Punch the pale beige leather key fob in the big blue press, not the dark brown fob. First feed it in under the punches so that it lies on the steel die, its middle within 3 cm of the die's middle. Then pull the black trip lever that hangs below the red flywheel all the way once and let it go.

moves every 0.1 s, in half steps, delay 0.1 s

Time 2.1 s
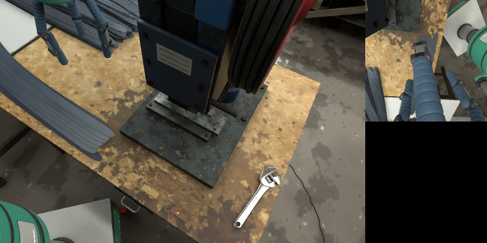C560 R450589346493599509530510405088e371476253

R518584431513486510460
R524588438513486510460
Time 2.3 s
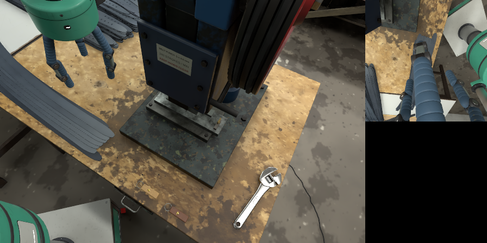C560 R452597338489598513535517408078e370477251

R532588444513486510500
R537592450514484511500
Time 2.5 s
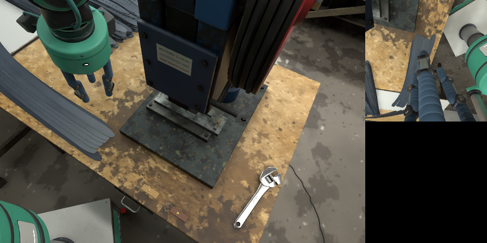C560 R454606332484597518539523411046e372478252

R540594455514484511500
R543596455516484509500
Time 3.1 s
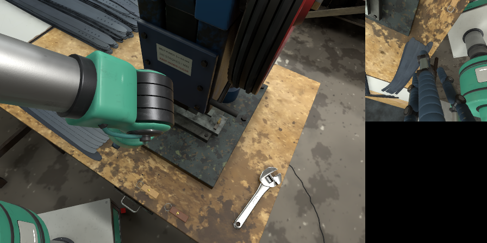C560 R466634319469590530549542423046e397486260

R542596456516484509500
R544594458516484509500
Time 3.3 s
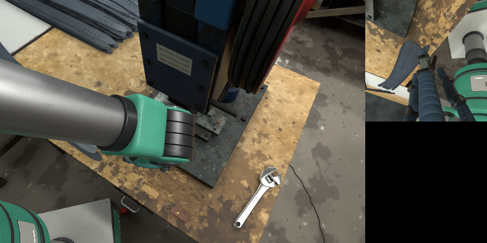C560 R472646313463587533552549430046e409491261

R542596456514484511500
R544594458514484511500
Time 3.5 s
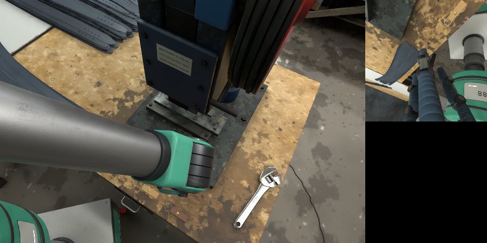C560 R475654310458584535553554435046e422498262

R542596456514484511500
R545594456516484509500
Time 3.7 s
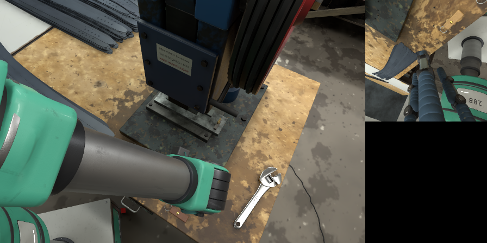C560 R481666304451578538555562443046e434507261

R542594456514486508500
R541592458514486508500
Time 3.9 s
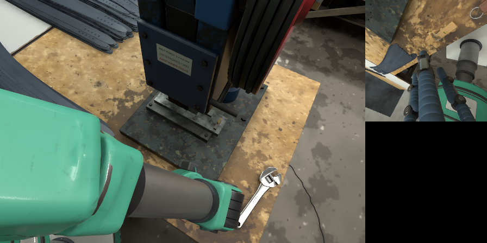C560 R485676300446574540555567451046e447516260

R540590460513486510500
R540588460513484510500
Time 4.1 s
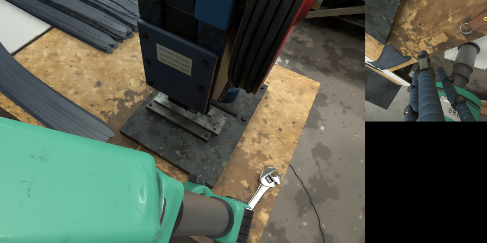C560 R489685295441570541555572457046e457527258

R533574465512488507500
R517540480506494502500
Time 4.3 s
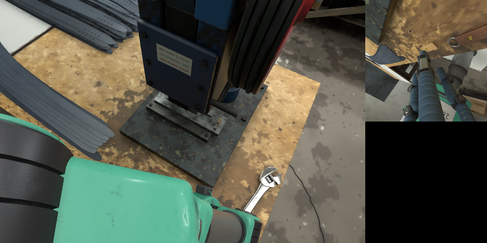C560 R493694291436565541554576464046e467538256

R505510494e497520498
Re484506501
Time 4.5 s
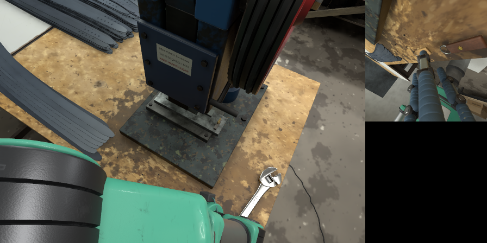C560 R495698289435564541554577466046e471545254

hold
R500498500500500500500
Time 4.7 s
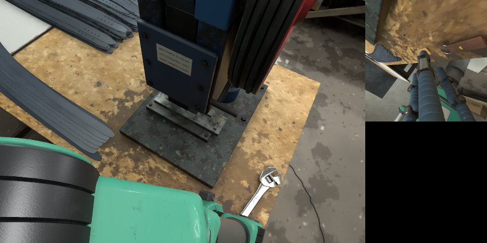C560 R495698289435564541554577466046e470545254

hold
hold
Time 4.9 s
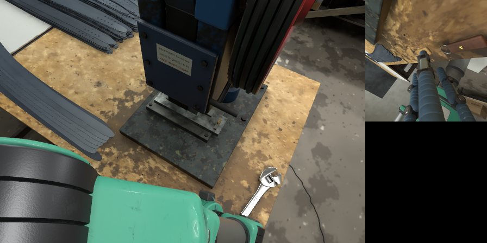C560 R495697289435564541554577466046e470545254

R482514514506500512500
R464528528515500523500
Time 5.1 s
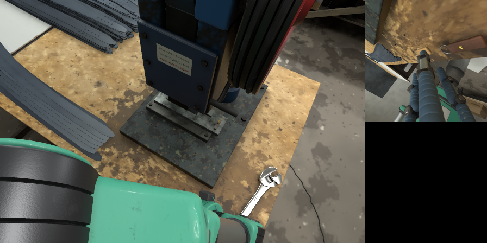C560 R495697290435564541554577466046e470545254

R456538532517500530500
R459534529517502527500
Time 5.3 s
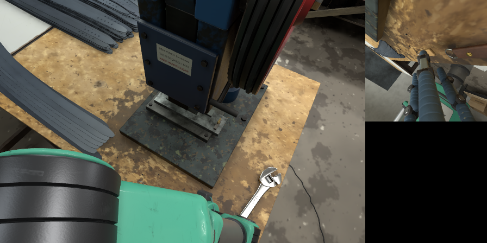C560 R490701293429554544546584471046e473551255

R469534522511502518500
R479532515506502509500
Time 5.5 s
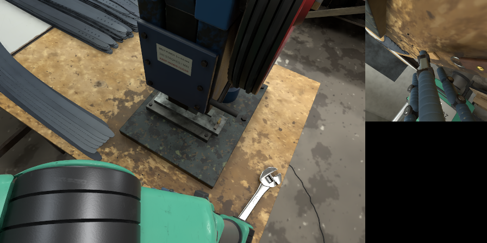C560 R486705296424545547538589476046e477560256

R490516507503502502500
hold
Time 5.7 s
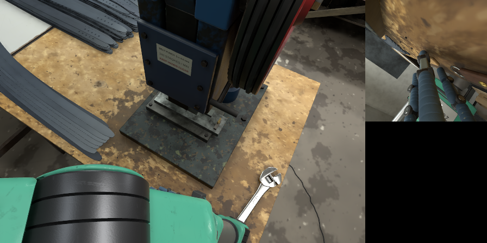C560 R485707297423542548536591477046e479564256

R494506501
hold
R494506501500500500476
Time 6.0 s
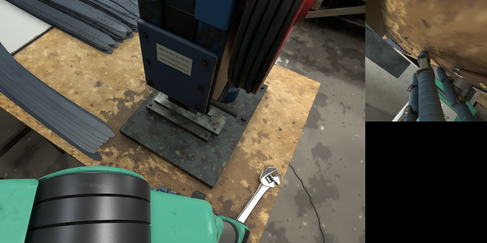C560 R485707297423542548536591477046e479565256

R496508502
R497508500
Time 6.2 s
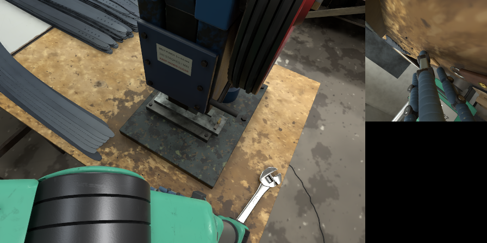C560 R485707297423542548535591478046e479565256

hold
hold
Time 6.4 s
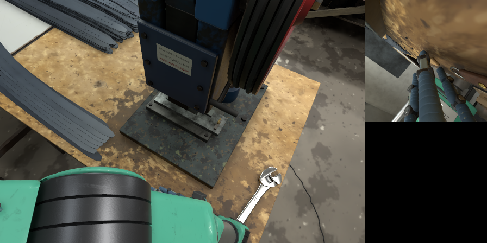C560 R485707297423541549535591478045e479565256

hold
R497502500
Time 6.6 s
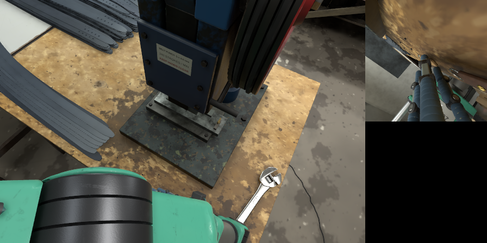C560 R485708297423542548535591478028e479566256

hold
hold
R498502499500500497504
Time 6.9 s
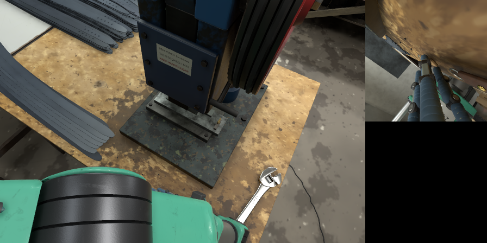C560 R484708297423542548535591478028e479566256

hold
hold
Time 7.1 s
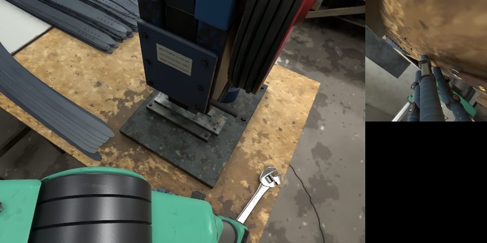C560 R484708297423542549536591478028e479565256

hold
R498474499500512500500
R499448502500526500500
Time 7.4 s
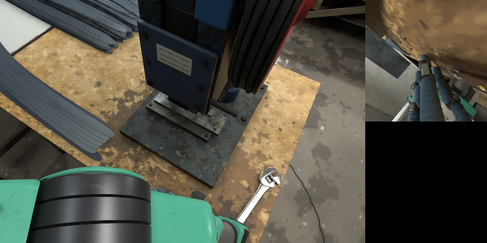C560 R484708297423542549536591478028e479565256

R501436508500536500500
R501446518500536500500
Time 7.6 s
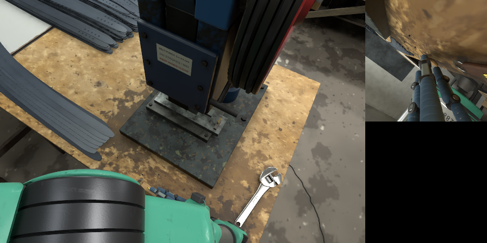C560 R484703297428542555534591474028e477560253

R501456526502538501500
R503462532502540501500
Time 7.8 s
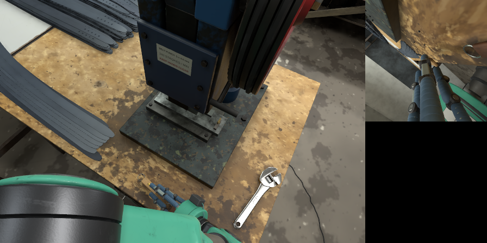C560 R484698299436543564530590470028e473553250

R503468537500540500500
R503470540500540500500
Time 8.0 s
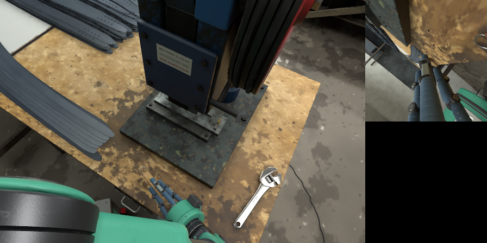C560 R484694301443542570527591467028e469547248

R504472542500542500500
R504476545502542501500
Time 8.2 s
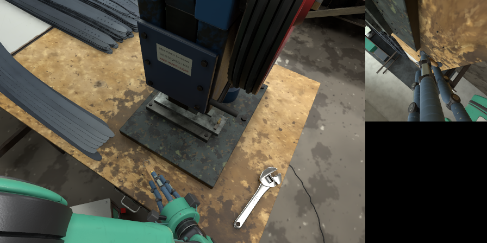C560 R485690307456543579521590463028e464542248

R505480551502540501500
R505484554501540498500
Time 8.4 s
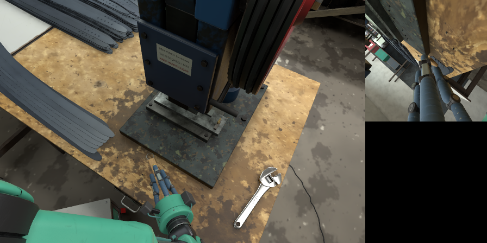C560 R486688310466543584516590460028e460538248

R506488556501542498500
R506490556501542498500
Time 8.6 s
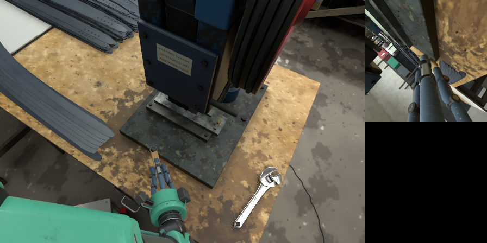C560 R486686317481542588509591458028e456535250

R506492556500542500500
R506492556500542500500
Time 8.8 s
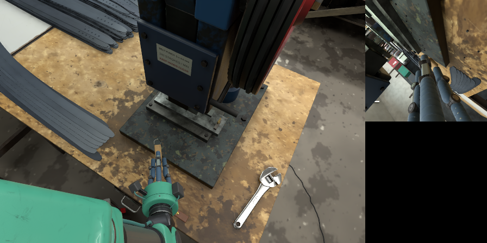C560 R487685323494542590503591458028e451533253

R504490558501542498500
R504492558501542498500
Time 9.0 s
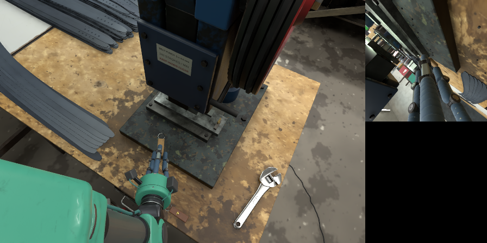C560 R487684329507543590496590458028e447530257

R504492558500542500500
R503490557500542500500
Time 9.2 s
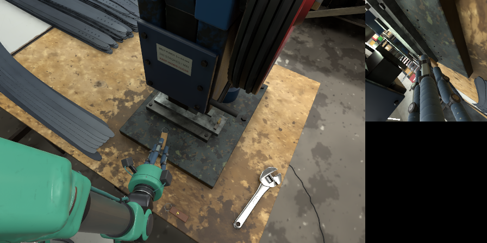C560 R488684335521542588490591459028e441529263

R504490555501540498500
R504492552501538498500
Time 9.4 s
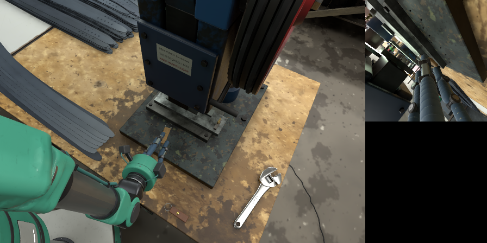C560 R489683340533543584484590460028e435527269

R502494534501524498500e456496540
R498498513498510499500e477498515
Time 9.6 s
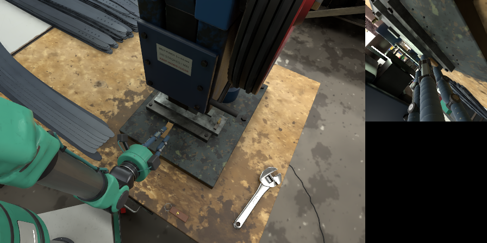C560 R489682346544542579479591463028e430526275

Re493498502
R502498501
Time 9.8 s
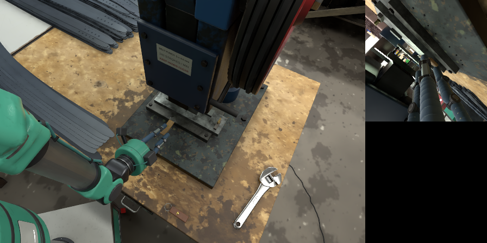C560 R489682347548542577477591464028e427526277

hold
hold
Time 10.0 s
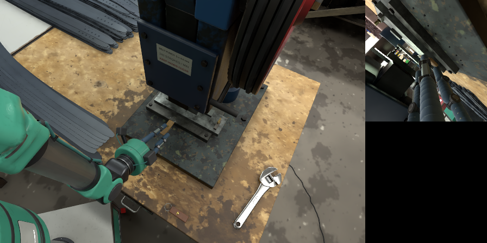C560 R489682347548543577477590464028e427526277

hold
hold
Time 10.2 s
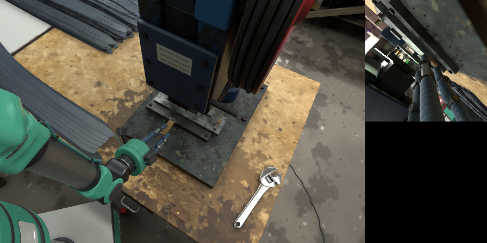C560 R489682347548543577478590464028e427526277

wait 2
R515508526
R529518551
R535520563
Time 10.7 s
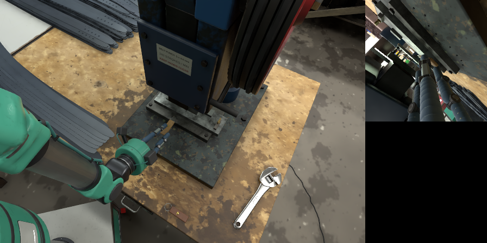C560 R490682349548542577478591464028e427527278

R531514555
R531508553
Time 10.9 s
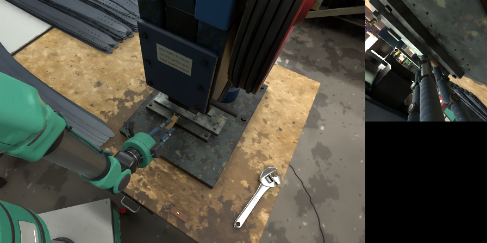C560 R494685356548543577477591464028e429530282

R534504552
R529502549
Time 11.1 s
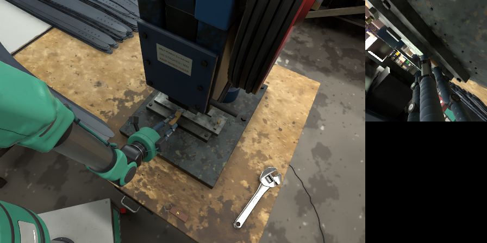C560 R497686361548543577478591464028e431532286

R527504545
R519506531
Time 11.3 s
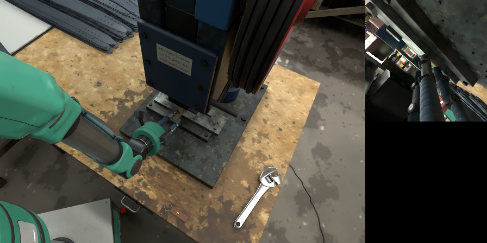C560 R501686366548543577478590464028e431533288

R513506520
hold
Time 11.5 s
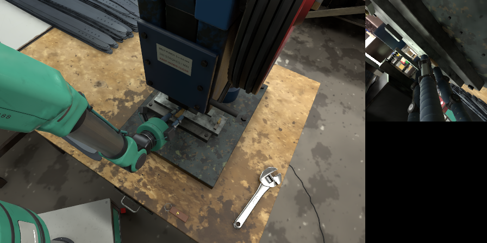C560 R503687370548543577478590464028e432535291

hold
R500500500
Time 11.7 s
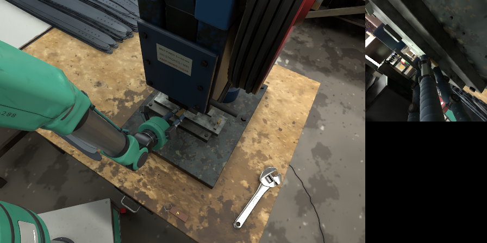C560 R504688371548543577478590464028e433535291

hold
hold
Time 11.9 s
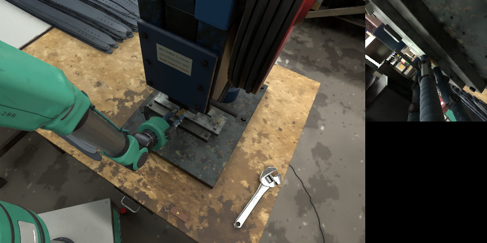C560 R503688371548543577478590464028e433535291

hold
R500500500500500500514
R500500500500500500511
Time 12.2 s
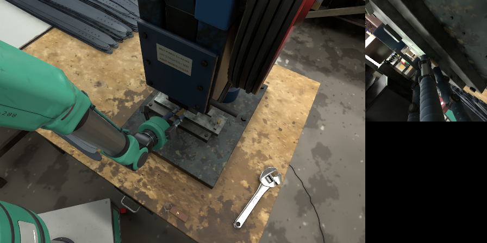C560 R504688371548542577478591464028e433536291

hold
hold
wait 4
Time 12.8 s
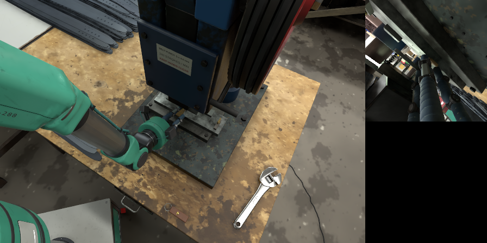C560 R504688371548542577478591464028e433536291

hold
R500498500
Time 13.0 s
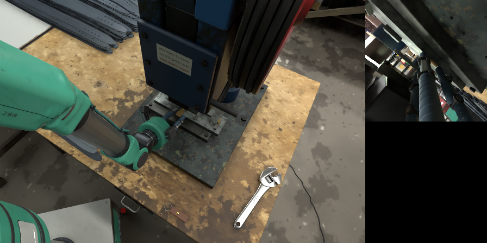C560 R504688371548543577478591464039e433536291

R498498496
R488496479
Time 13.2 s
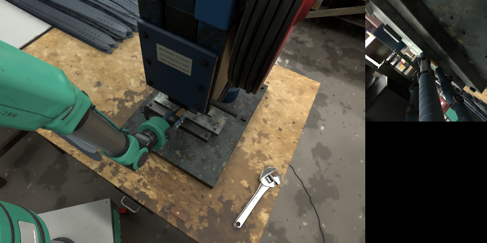C560 R504688371548543577478591464039e433536291

R477496461
R466494445
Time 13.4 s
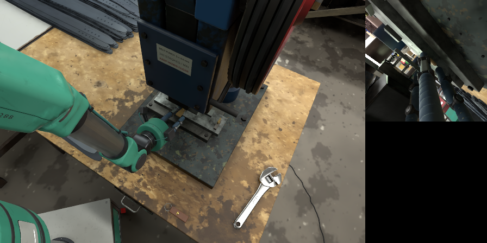C560 R502687369548542577478591464039e433535290

R459492437
R456490432
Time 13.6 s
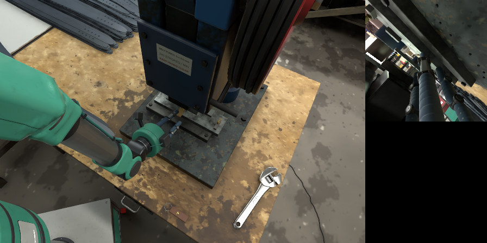C560 R498687363548543577478591464039e431533288

R459492435
R475494459
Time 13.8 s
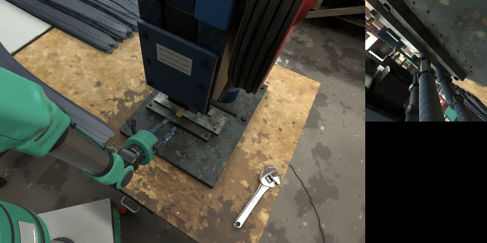C560 R493686355548543577477590464039e430531284

R491498486
R500500500
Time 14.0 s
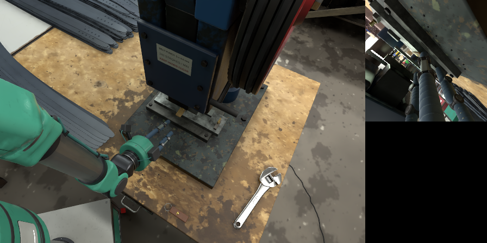C560 R491685352548542577478591464039e429530281

hold
hold
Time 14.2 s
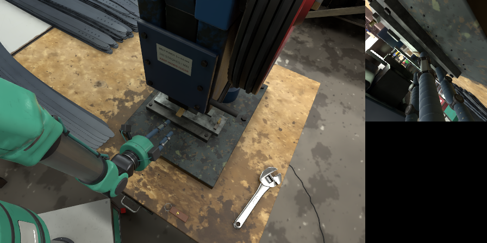C560 R491685352548543577478591464039e429530281

hold
R510466470504500498529
R517434440507500498500
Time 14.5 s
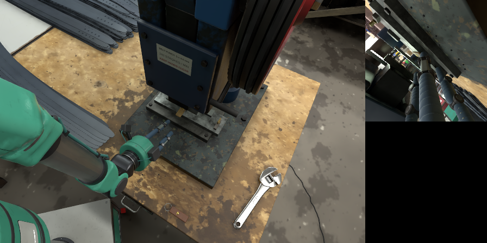C560 R491685352548543577478591464039e429530281

R523414425508500496500
R527418433506500495500
